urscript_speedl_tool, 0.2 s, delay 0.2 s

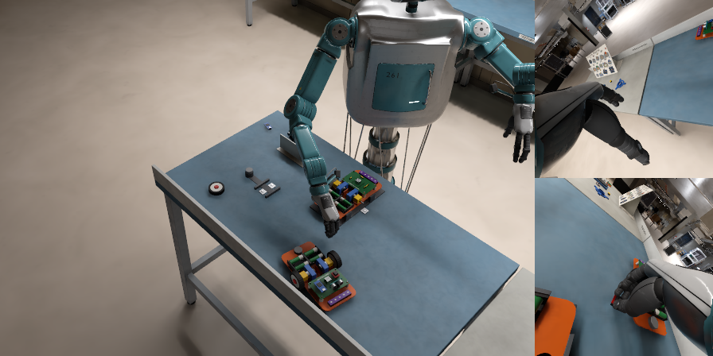R 202 1341 1143, 2 100 -8, 32 -8 -95, 7, tips 15 36 124, 24 57 125, 6 58 125. L 757 1061 1245, 0 100 0, 2 0 100, 96, tips 15 12 123, 21 -106 124, 4 -106 125. Base. Camera 1389, 0 69 72, 100 0 0

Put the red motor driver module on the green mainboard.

speedl(in_tool([0.000, 0.000, 0.000, 0.00, 0.00, 0.00]), a=5) # right
rq_move(255) # right
set_thumb([0.000, 0.000, 0.000]) # right
set_index([0.000, 0.000, 0.000]) # right
set_middle([0.000, 0.000, 0.000]) # right
speedl(in_tool([0.000, 0.000, 0.000, 0.00, 0.00, 0.00]), a=5) # left
rq_move(0) # left
set_thumb([0.000, 0.000, 0.000]) # left
set_index([0.000, 0.000, 0.000]) # left
set_middle([0.000, 0.000, 0.000]) # left
set_base([-0.010, 0.137, -0.54])
